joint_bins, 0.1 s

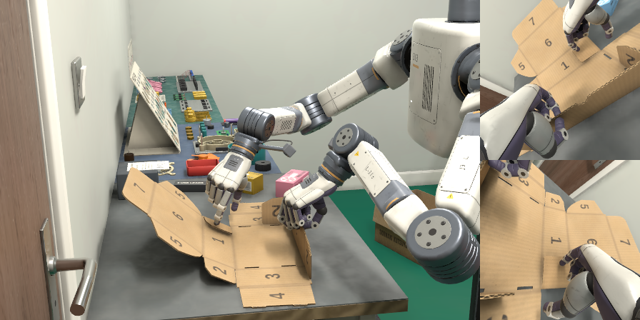R joints 49 34 -61 103 45 -63 -3, 560 -72 44, 20 -14 -97, 53 85 -1, 49, tips 15 3 124, 16 91 126, 6 44 74, -10 40 66, -21 39 60. L joints 35 36 -64 133 12 -98 70, 413 89 52, 2 -1 -100, -100 2 -2, 0, tips 18 -39 104, 20 -55 104, 7 -46 63, -10 -43 55, -22 -42 50. Torso joints 683. Base. Camera 644 1303 582, -8 -95 -28, -100 9 -2

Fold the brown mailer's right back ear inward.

128 128 128 128 128 128 128 132 128 128 128 128 128 128 128 128 128 128 128 128 128 128 128 128 128 128 128 128 128 128 1 128 128 128 128 128 128 128 128 128 128 128 128 128 128 128 128 128 128 128
